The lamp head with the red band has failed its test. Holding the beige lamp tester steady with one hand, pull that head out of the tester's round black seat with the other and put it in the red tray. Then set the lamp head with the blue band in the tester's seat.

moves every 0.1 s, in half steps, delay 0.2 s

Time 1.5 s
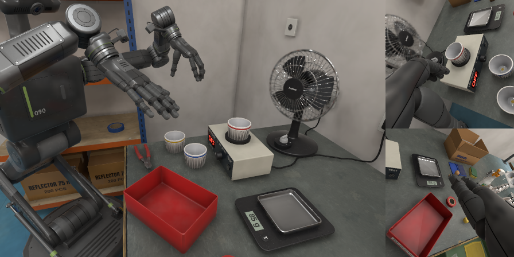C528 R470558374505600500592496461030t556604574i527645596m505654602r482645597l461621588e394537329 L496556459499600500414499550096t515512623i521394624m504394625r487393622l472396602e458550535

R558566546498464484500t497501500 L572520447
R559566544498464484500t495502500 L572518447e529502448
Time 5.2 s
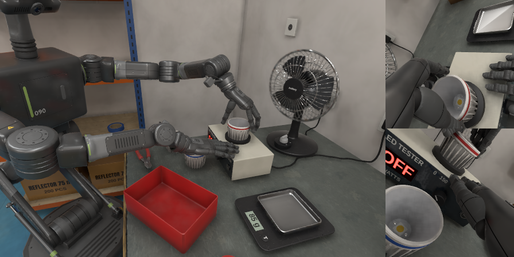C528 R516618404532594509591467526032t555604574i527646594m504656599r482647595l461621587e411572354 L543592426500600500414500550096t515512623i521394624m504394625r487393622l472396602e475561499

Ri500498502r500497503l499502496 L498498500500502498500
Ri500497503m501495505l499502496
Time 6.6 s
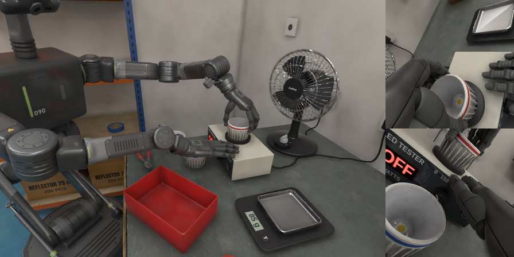C528 R517619405535593510590464526033t555604574i527646593m504657598r482647594l460623584e411574354 L544592426501600500414500551078t515500624i521407625m504406625r488407622l472403606e475561499

Ri500494508m501490512r501492509 Lt504446489i499530499m500515499
Ri500494508m501490511r501492509 L500492498t505441484i499532497m500518498r500509500
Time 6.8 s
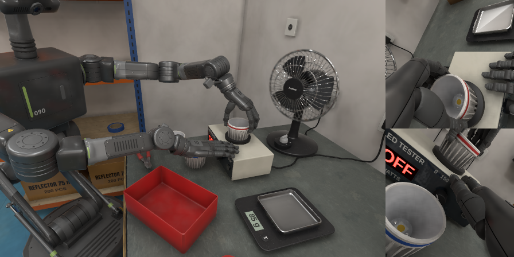C528 R517619405535593510589463526033t555604574i527646593m504657598r482647594l460623584e411574354 L543592426501600500414500551077t515499624i521406626m504406625r488410622l472406607e475561499

Ri500492509m501489511r501492509 L500486498t505442483i498533496m500519498l500502501
Rm501487513r501492509 L500478498m501520498
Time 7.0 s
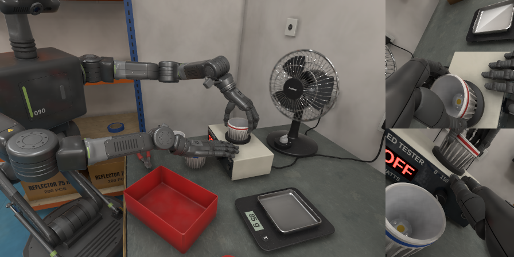C528 R517619405535593510589463526032t555604574i527646594m504656599r482647595l460623584e411574354 L543592426501600500414500551073t515496625i522408626m504407625r487410621l472409608e475561499

Rm501486513r501492508 L500472498r501509500
Rm501491508 L500466498t503443483
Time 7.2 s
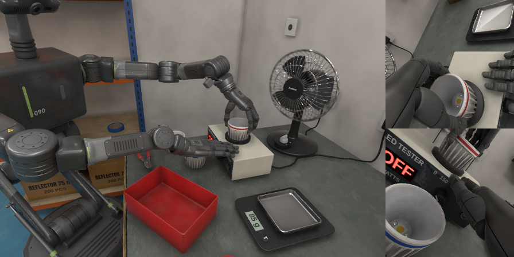C528 R517619405536593510589463526031t555604574i527644596m504655601r482645597l460622585e411574354 L543592426500600501414500551072t516495625i522409626m503407625r487411622l472410609e475561499

Rm501492507 L498464498
Rm501492506r501494506 L498456498
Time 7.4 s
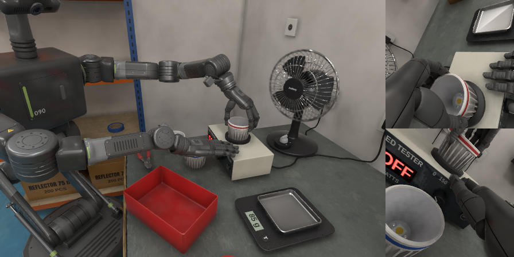C528 R517618405537592510589462526029t555604574i527643598m504653603r482644599l460622585e411574354 L543591426500600501414500551072t517495625i522408626m503407625r486411622l472411609e475561498

Rr501495506 L498464500
Ri500495505m501488509 L500474500t501444483
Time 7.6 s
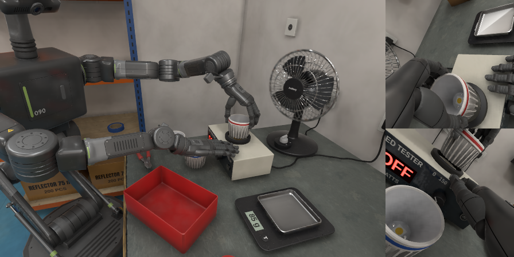C528 R517618405537592510589462526029t555604574i527643598m504653603r482644599l460622585e411574354 L544587426501600500414501551072t518495625i522408626m503406625r486411622l472411609e475559498

Rm502491508r501494507 L498490500
Rm502493506r501495506
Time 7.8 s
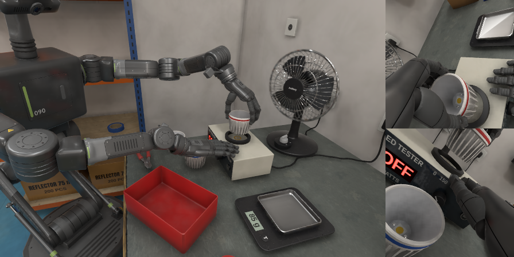C528 R517619405536593510589462526030t555604574i527644597m504654601r482645597l460622585e411574354 L544583426501600500414501551072t518495625i522408626m503406625r486411622l472411609e475558497

Rm501494506 L498500500
Ri500493507m501494506r501493507 Lt500444483r502509499
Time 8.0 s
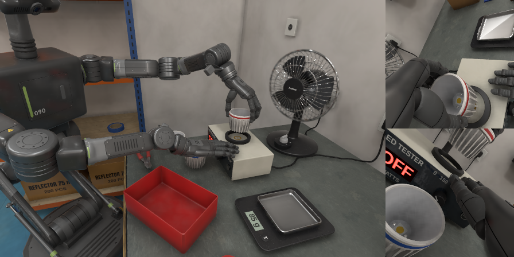C528 R517619405536593510589463526030t555604574i527644596m504654600r482646597l460622585e411574354 L544582426501600500414500551072t517495625i522408626m503406625r486411622l472411609e475557497

Ri500493508m501490511
Rm501490512
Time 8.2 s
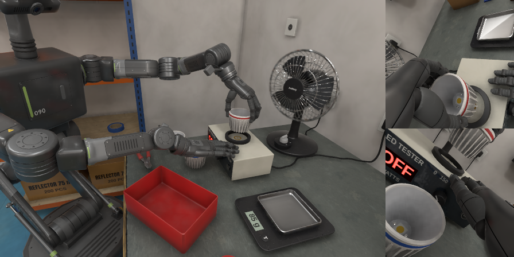C528 R517619405536593510589463526031t555604574i527645595m505654599r482646596l460622585e411574354 L543582426501600500414500551072t517495625i522408626m503406625r486411622l472411609e475557497

Ri500492509m501489512
Rm501489512r501492508 L500500500
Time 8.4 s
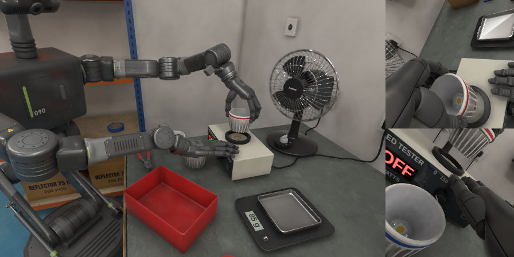C528 R517619405536593510589463526031t555604574i527645595m505654599r482646596l460622585e411574354 L544582426501600500414500551072t516495625i522408626m503406625r487411622l472411609e475557497

hold
Ri500492508
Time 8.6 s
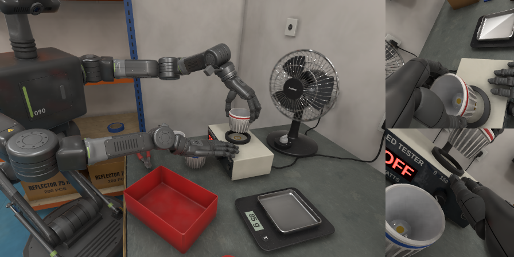C528 R517619405536593510589463526031t555604574i527644596m504654600r482646597l460622585e411574354 L543582426501600500414500551072t516495625i522408626m503406625r487411621l472411609e475557497

Rm501489512
Rm501489512 L498496498
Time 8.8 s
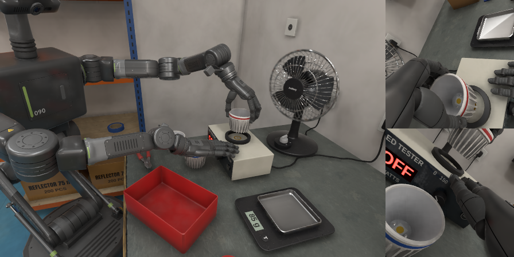C528 R517619405536593510589463526031t555604574i527644596m504654600r482645597l460622585e411574354 L544583426501600500414500551072t516495625i522408626m503406625r487411621l472411609e475557497

R488522496 L497496495
R480498495r501492507 L486496484500502500500
R471468490m501489511 L472496470500504500500t500443483m502520497r503510500
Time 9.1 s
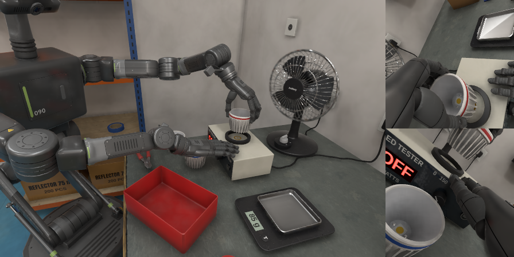C528 R517619405536593510589463526030t555604574i527643597m504654601r482645597l460622585e411574354 L544583426501600500414500551072t516495625i522408626m503406625r487411621l472411609e475557497

R458438480r501494506 L456492454500508500500
R450416467499502508500i500496504r500499502 L447488444500510500500e502496484
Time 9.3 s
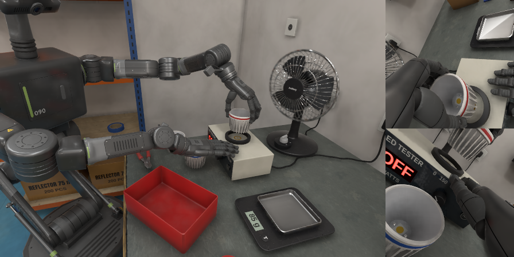C528 R517618405535593510589464526029t555604574i527642598m504653602r483644598l460622585e411573353 L543583425500600500414500551072t516495625i522408626m503406625r487411621l472411609e475557497

R443414448499508506500i500505496m500502498r499506496 L438488435500512500500e503492476
R437428431499516506500i500507493m499507493r499506494 L435490430500514500500t503444483i497533496r502510500
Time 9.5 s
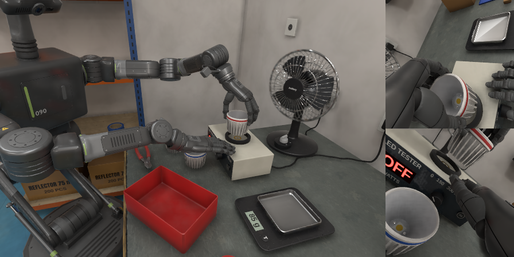C528 R513613403532594509591467526023t555604574i527637603m505645611r483638604l460622585e410569349 L540583421500600500415500553072t514495625i522409626m504406625r487410622l472411609e476558496

R435446416499522506500m499508492 L435492429500514500500
R437458413501522506500i500500499m499506493 L437494431500512500500
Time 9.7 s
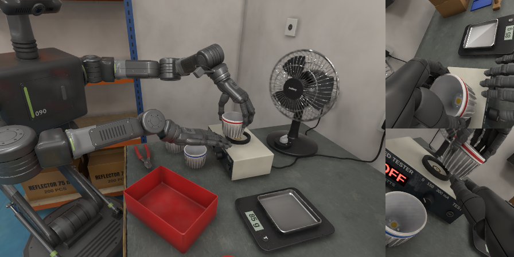C528 R508605398531595508592468524022t555604574i527638603m505644611r483640602l460622585e406565342 L534582415500600500418500557072t513495625i522409626m504406625r487410622l472411609e476557494

R438464409501522506500i500499500r500499500 L435496430500512502500
R436464406501522504500i500503496r500503496 L435496429500514502500
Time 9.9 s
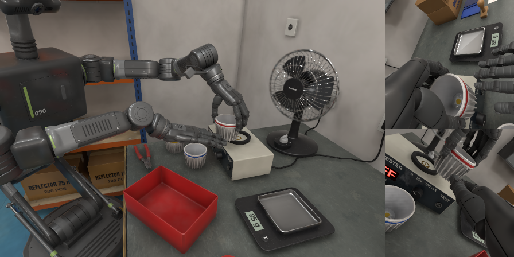C528 R502599390530595506594470518027t555604574i527641600m505650606r483642601l460622585e401561335 L528581408501600500421500561072t513495624i522409626m504406625r487410622l472411609e476557491

R434462406499522504500 L435498429500514500500t505443483
R436462408499522504500 L435500429500514500500e498498453
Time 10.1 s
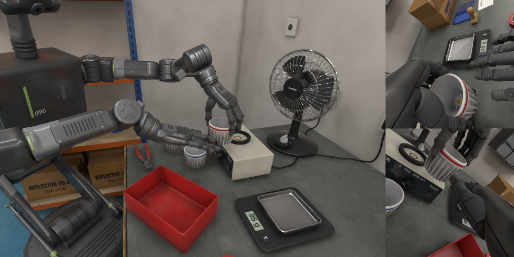C528 R496595381528596504595471510027t555604574i526639602m504653602r483641603l460622585e396559328 L521581401500600500423500564072t513495624i522409626m504406625r487410622l472411609e477557487

R438462411499520506500 L435506430500512500500e496500453
R438464409499520506500 L435508430498512500500e497500451
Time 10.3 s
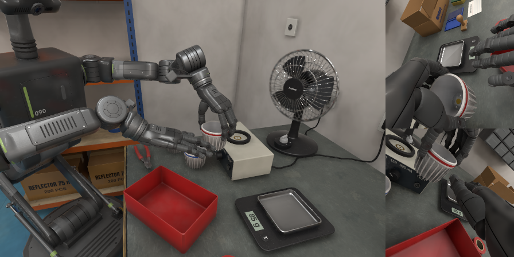C528 R489592372528596502596472503028t555604574i526640602m504653602r483641602l460622585e389557322 L515581393500600500426500568072t514495624i522409626m504406625r487410622l472411609e477557482

R436464408499522506500 L435514430498512500500
R436464408501522504500 L439516433500512500500
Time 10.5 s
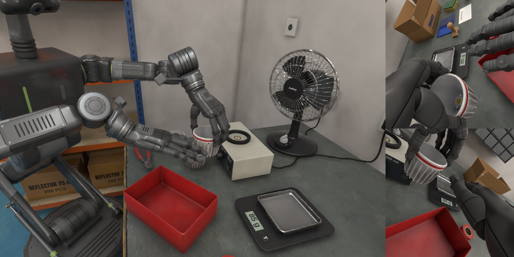C528 R483588363526596500596474496028t555604574i526640601m504653602r483641602l460622585e382555318 L509581386500600500429500571072t514495624i522409626m504406625r487410622l472411609e476557478

R439464413501520504500 L440518435500510500500
R441466415499520504500 L444518440500510500500
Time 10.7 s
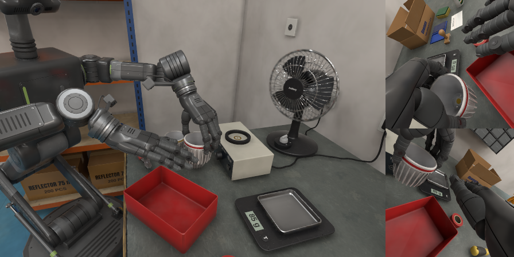C528 R477585353524597498596475489028t555604574i526640601m504653602r483642602l460622585e375553314 L503583379500600500432500574072t514495624i522409626m504406625r487410622l472411609e476557473

R450470426499518504500 L451518449500508500500
R454470435499516504500 L458520456500508500500
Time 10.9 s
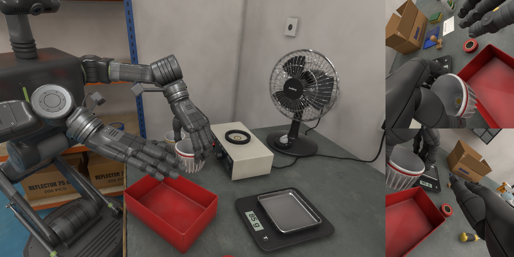C528 R471581344523597497595477481028t555604574i526640601m504653602r483642602l460622585e368551310 L497585372500600500435500576072t514495624i522409626m504406625r487410622l472411609e475558467

R463476448499514504500 L465520463498506500500
R469480459500510502500 L468518467498506500500
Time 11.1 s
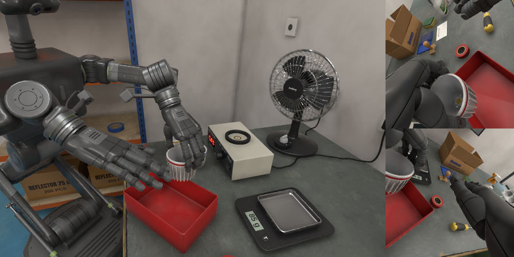C528 R465578336522597495594478475028t555604574i526640601m504653602r483642602l460622585e362550308 L491587367500600500438500578072t514495624i522409626m504406625r487410622l472411609e474559463

R483488477500506502500 L475512476
R493494493 L480508481500502500500
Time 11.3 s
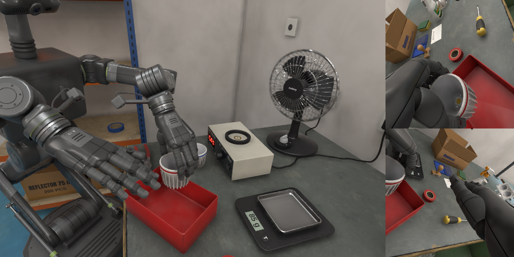C528 R461576330520598494593479470028t555604574i526640601m504653602r483642602l460622585e357549307 L488589363500600500439500580072t514495624i522409626m504406625r487410622l472411609e473560459

L491504491500502500500t505443483i496533496m502520498
Le499494496
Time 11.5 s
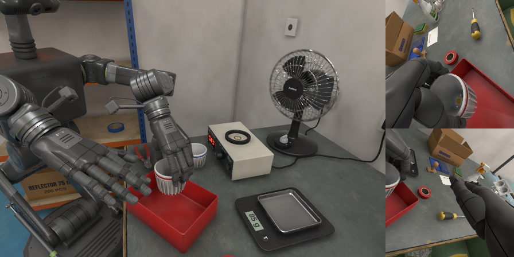C528 R459575327520598494593479468028t555604574i526640601m504653602r483642602l460622585e355548307 L485591360500600500441500580072t514495624i522409626m504406625r487410622l472411609e472561457

L499498504
hold
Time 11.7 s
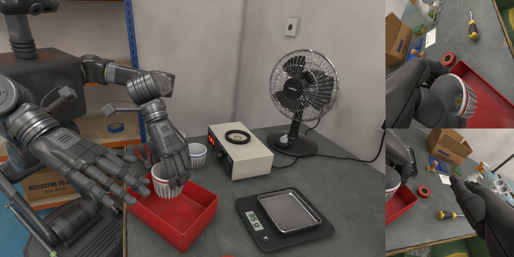C528 R459575326519598494592480468028t555604574i526640601m504653602r483642602l460622585e355548307 L484591358500600500441500581072t515495624i522409626m504406625r487410622l472411609e471562455

hold
hold
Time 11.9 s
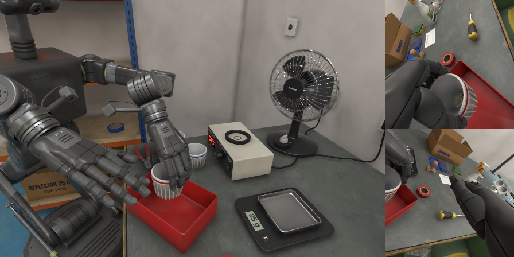C528 R459575327519598494593480468028t555604574i526641601m504653602r483642602l460622585e355548307 L484592358500600500441500581072t516495625i521408625m504406625r487411622l472411609e472561456

hold
R501498504 L499496506
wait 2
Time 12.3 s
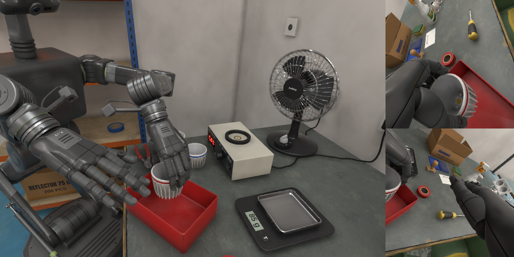C528 R459575326519598494593480468028t555604574i526641601m504653602r483642602l460622585e355548307 L484592358500600500441500581072t516495625i521408625m504407625r487411622l472411609e472561456

R499496504 L500496502
Ri500499500
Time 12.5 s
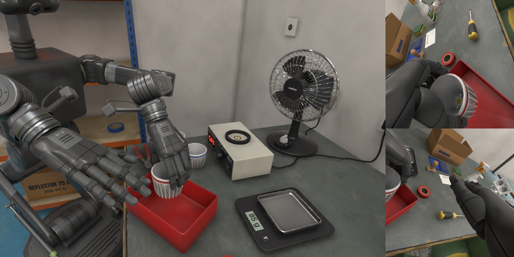C528 R459575327519598494593480468028t555604574i526641601m504653602r483642602l460622585e356548307 L484591358500600500441500581072t516495625i521408625m504407625r487411622l472411609e472561456

Ri501503496 Lt502443483i498533496r503509499
L500508502
L499526504
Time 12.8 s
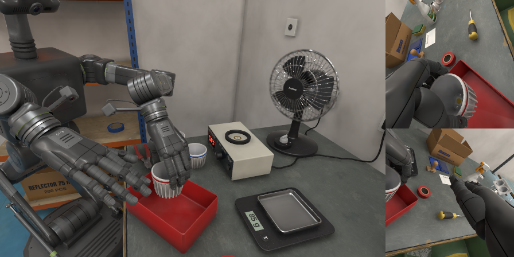C528 R459575327519598494593480468027t555604574i526639602m504653602r483642602l460622585e356548307 L484591358500600500441500581072t516495625i521408625m504407625r487411622l472411609e472561456

L497544504
Ri500503496 L499554504
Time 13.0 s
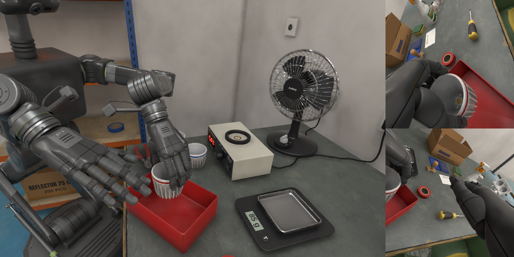C528 R459575327519598494593480468028t555604574i527640601m504653602r483642602l460622585e356548307 L484593358500600500441500581072t516495625i521408625m504407625r487411622l472411609e472561456

Ri500499500 L500558502
Ri500503496 L500558502
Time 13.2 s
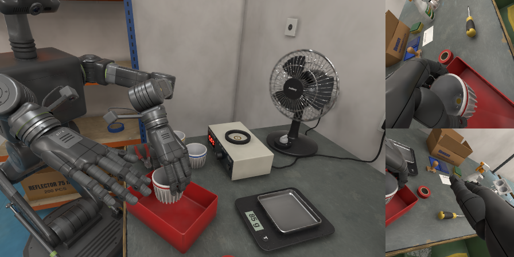C528 R459575327519598494593480468028t555604574i527641601m504653602r483642602l460622585e356548307 L484598358500600500441500581072t516495625i521408625m504407625r487411621l472411609e472564457

L498552502t501443483r503510500
L497544504
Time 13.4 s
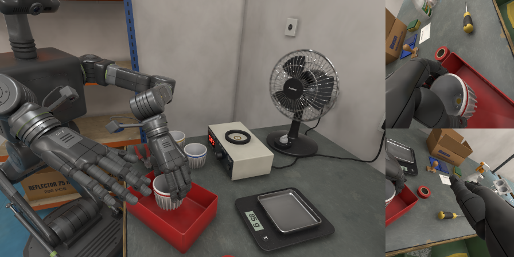C528 R459575327519598494593480468027t555604574i526639602m504653602r483642602l460622585e356548307 L484604358500600500441500581072t516495625i521408625m504407625r487411621l472411609e471567457

L499534504
Ri500499500 L500524502
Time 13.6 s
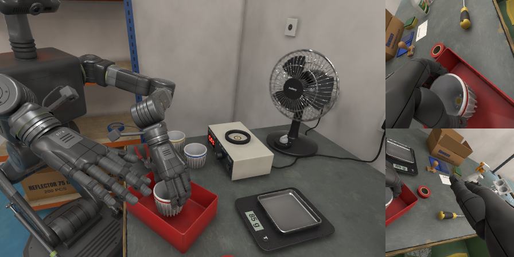C528 R459575327519598494593480468028t555604574i526640601m504653602r483642602l460622585e356548307 L484609358500600500441500581072t516495625i521408625m504406625r487411622l472411609e471570457

Ri500503496 L500514502
L498506502
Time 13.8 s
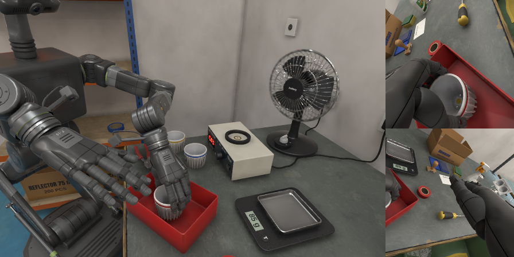C528 R459575327519598494593480468028t555604574i526641601m504653602r483642602l460622585e356548307 L484613358500600500441500581072t515495624i521408625m504406625r487410622l472411609e470572458

hold
hold
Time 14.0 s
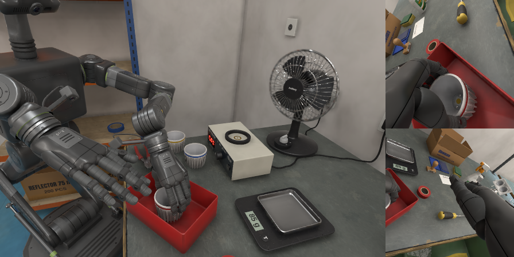C528 R459575327519598494593480468028t555604574i526640602m504653602r483642602l460622585e356548307 L484614358500600500441500581072t515495624i521408625m504406625r487411622l472411609e470573458

L500500502t500470497i498517500m501510500r502505500
Ri500499500 Lt501500500i500500501m500501500r500501500
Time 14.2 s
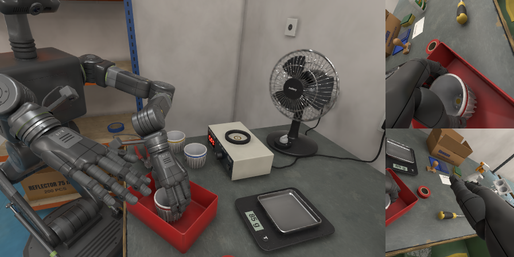C528 R459575327519598494593480468028t555604574i526641600m504653602r483642601l460622585e356548307 L484614358500600500441500581072t515495624i521408625m504406625r487410622l472411609e470573458

Ri501503496 Lt500501500i500499500m500499500r500499500l500499500
L499500504t500501500i500499500m500498500r500498500l500498499
